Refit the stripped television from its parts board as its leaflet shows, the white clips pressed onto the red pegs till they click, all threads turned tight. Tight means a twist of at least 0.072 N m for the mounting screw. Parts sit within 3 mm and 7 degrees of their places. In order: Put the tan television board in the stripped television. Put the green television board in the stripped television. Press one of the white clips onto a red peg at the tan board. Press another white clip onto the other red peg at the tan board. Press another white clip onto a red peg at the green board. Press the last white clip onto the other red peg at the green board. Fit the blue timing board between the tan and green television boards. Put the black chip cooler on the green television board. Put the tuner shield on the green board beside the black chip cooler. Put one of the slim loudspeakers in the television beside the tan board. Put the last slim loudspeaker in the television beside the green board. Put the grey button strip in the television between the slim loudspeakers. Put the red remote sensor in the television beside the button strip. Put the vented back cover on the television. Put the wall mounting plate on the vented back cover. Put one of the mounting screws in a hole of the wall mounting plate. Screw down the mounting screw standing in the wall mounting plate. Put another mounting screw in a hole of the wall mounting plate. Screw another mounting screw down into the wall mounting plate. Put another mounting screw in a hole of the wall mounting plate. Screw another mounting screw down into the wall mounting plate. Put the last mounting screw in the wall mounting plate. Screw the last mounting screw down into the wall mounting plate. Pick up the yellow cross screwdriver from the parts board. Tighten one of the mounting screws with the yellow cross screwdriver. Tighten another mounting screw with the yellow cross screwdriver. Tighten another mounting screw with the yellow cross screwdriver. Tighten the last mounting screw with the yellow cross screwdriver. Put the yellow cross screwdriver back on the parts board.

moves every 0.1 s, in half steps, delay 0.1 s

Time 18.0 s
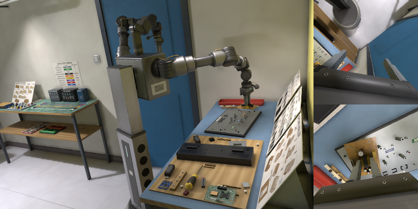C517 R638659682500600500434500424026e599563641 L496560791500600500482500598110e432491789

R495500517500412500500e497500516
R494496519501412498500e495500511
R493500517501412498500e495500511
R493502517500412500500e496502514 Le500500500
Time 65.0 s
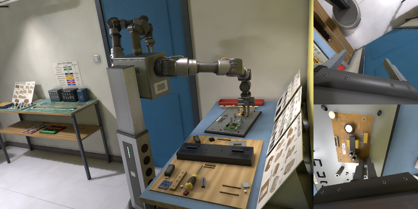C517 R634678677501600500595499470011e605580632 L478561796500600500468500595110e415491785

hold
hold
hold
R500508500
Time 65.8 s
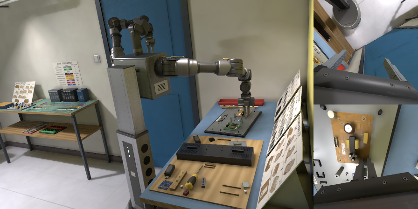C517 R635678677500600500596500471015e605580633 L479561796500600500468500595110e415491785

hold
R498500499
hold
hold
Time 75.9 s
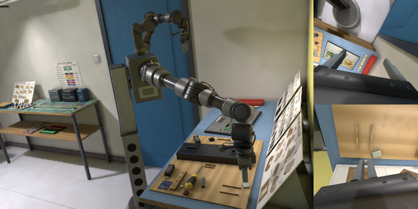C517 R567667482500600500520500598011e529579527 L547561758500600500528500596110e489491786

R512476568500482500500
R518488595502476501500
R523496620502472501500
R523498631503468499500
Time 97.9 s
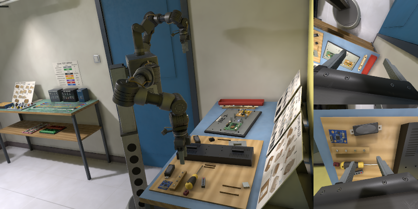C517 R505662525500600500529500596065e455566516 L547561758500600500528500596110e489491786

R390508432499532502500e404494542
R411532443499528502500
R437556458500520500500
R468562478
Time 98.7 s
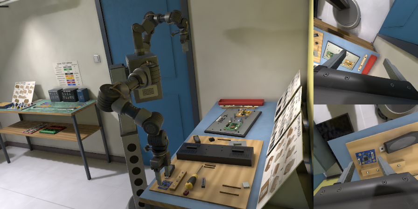C517 R481676510500600500551500586068e433571525 L547561758500600500528500596110e489491786

R502500501
hold
hold
hold
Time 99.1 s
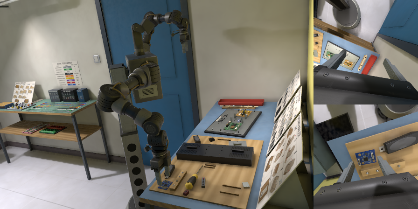C517 R481676511500600500551500586068e434571525 L547561758500600500528500596110e489491786

R500500500
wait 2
R500514500500500500495
R501528498500500500493
R501532498
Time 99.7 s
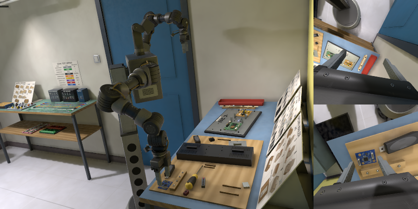C517 R481677511500600500551500586068e434572525 L547561758500600500528500596110e489491786

R500526500
hold
R497504501
hold
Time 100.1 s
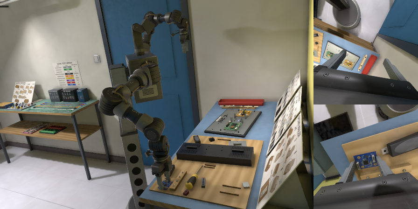C517 R481682510500600500551500586061e435575525 L547561758500600500528500596110e489491786

R500500500500500500480
hold
hold
hold
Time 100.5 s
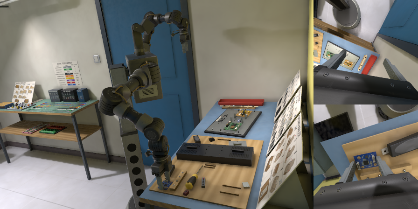C517 R481682510500600500551500586061e435575525 L547561758500600500528500596110e489491786

hold
hold
hold
hold
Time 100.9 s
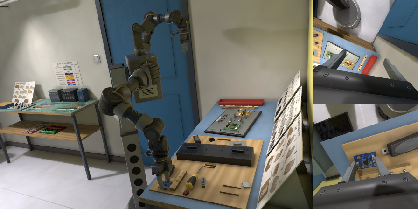C517 R481682510500600500551500586052e435575525 L547561758500600500528500596110e489491786

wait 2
R500476500
R501446503e488468503
R509416508500498500500e488452503
R527404518500494500500e499446497
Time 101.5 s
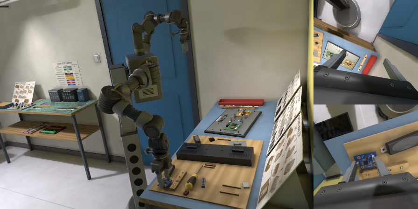C517 R482677510500600500551500586052e434572525 L547561758500600500528500596110e489491786

R561426537500486500500e534460482 Le502496505
R592462554502478501500e569486466 Le501502503
R610490564502474501500e595506460
R613498565502474501500e609512457
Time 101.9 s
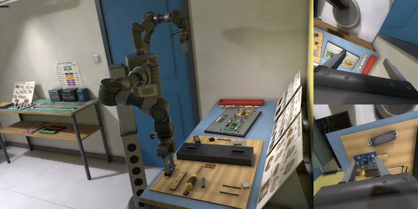C517 R493663517500600499543500590052e440565522 L546561758500600500528500596110e489491786

R612500569500474500500e622512463
R609498570500474500500e630512470
R608498572501472498500e636510482
R608498572500472500500e639510489
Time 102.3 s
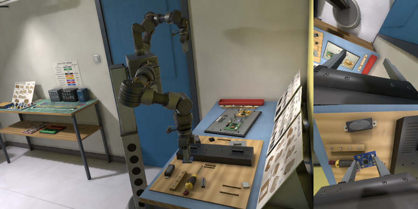C517 R516663531500600500525500597052e464567514 L547561758500600500528500596110e489491786

R604500577500474500500
R599500583500474500500
R591500593502474501500
R583498601503472499500
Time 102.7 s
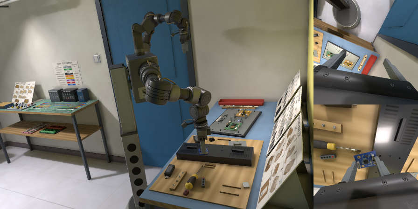C517 R537663546500600500506500600052e494569514 L547561758500600500528500596110e489491786

R575498606501472498500
R569500609501472498500e633502556
R567500613500474500500e635498570
R567498613500474500500
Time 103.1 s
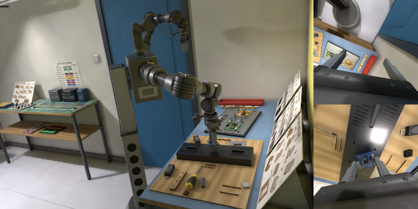C517 R554663568500600500486500599052e522570522 L547561758500600500528500596110e489491786

R566500611500474500500
R568500611500474500500
R566500611500474500500
R566498611501474498500
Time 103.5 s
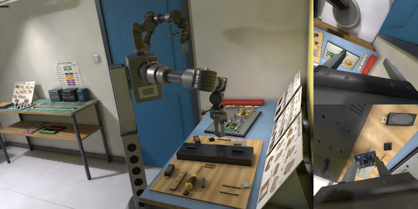C517 R568663591500600500468500595052e547570540 L547561758500600500528500596110e489491786

R569498609501474498500e578496607
R569498609500474500500
R569498609500474500500
R569500609501474498500
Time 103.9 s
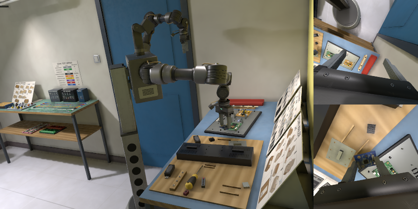C517 R582663613500600500451500587052e564570562 L547561758500600500528500596110e489491786

R569500608501474498500
R568500607501474498500e535488621
R569500609501474498500e529478632
R571498610501472498500e521480639
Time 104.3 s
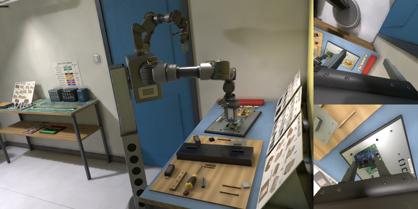C517 R597663636499600500435500576052e573570586 L547561758500600500528500596110e489491786

R569498609501474498500
R568502605501474498500
R557524587500478500500
R544542564501484498500
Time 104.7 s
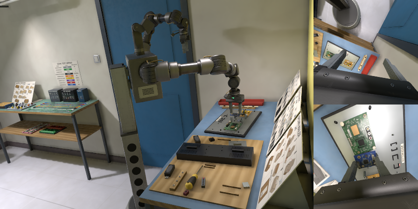C517 R611663658499600500422499563052e575569615 L547561758500600500528500596110e489491786

R525556534
R509558510
R502544496
R500522496
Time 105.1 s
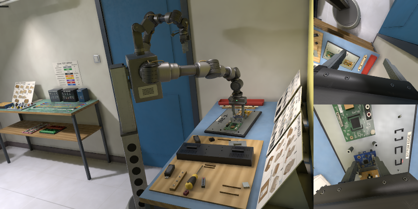C517 R617671668500600500418499557052e571578634 L547561758500600500528500596110e489491786

hold
hold
hold
hold
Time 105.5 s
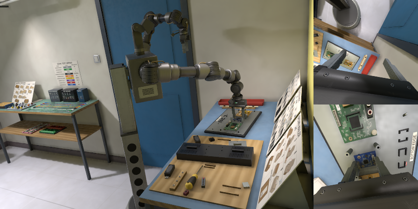C517 R617676667500600501418500557052e571580634 L547561758500600500528500596110e489491786

R501500498
hold
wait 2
R500498500
R501494498500502500500
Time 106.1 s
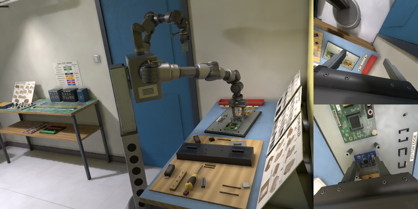C517 R617676667500600501418500557052e571581634 L547561758500600500528500596110e489491786

hold
R501498498500502500500
hold
hold
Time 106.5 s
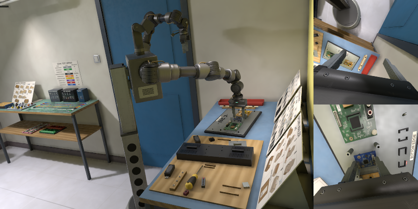C517 R617675667500600501419500558052e571580634 L547561758500600500528500596110e489491786

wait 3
R498500499
R497504501
R498508499
R500510500
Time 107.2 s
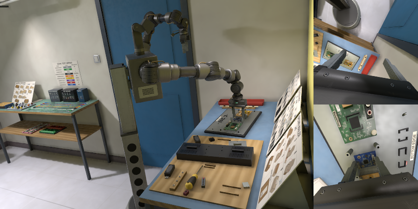C517 R617675667500600501419500558052e571580634 L547561758500600500528500596110e489491786

R500508500
R499508502
R500506500501500498500
hold
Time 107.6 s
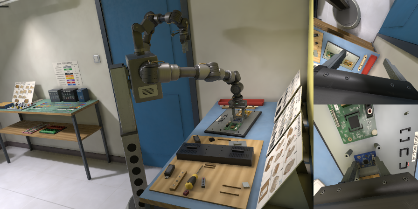C517 R617677667500600500419500558052e570582635 L547561758500600500528500596110e489491786

hold
hold
R500500500
hold
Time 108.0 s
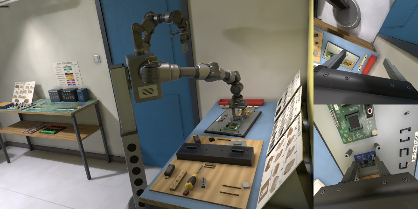C517 R617677667501600501419500558052e570582634 L547561758500600500528500596110e489491786

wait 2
R501500498500500500510
R501500498500500500509
R500500500
hold
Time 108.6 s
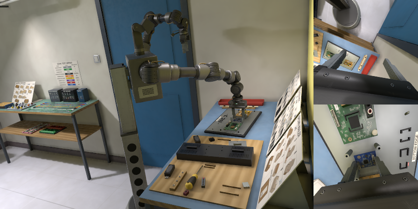C517 R617677667501600501419500558060e570582634 L547561758500600500528500596110e489491786

hold
hold
R500470500
R495442496
R474426474500492500500
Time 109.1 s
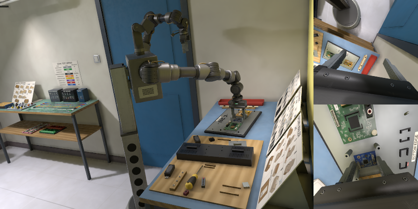C517 R617675667501600501419500558061e571580633 L547561758500600500528500596110e489491786

R448434450499480502497
R427456426499470502500
R413484413499466502497
R405498407499464502500
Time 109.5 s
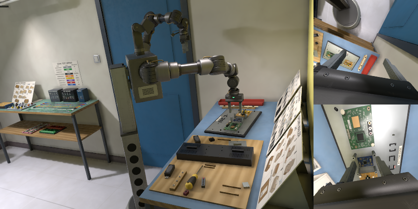C517 R608662658501600500412501548058e575568612 L547561758500600500528500596110e489491786

R405500407499464502500
R406502410499464502500
R405502407499464502497e479490396
R403502407499464502500e472490401
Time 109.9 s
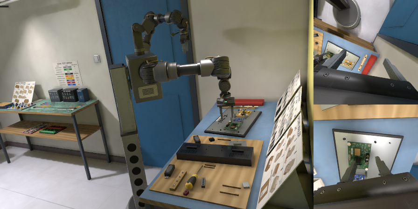C517 R589662640502600500403501524056e573566587 L547561758500600500528500596110e489491786

R403502407498464504500e470494402
R405502407498464504500e463500408
R409508412499464502497e459506411
R425530427499470502500
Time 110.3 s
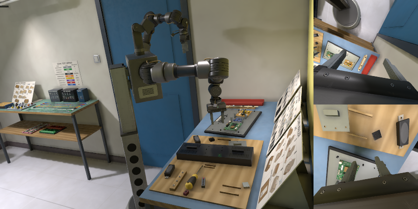C517 R569662621501600500400501499053e567565567 L547561758500600500528500596110e489491786

R445552446499478502500
R469558471
R489550491
R498532499
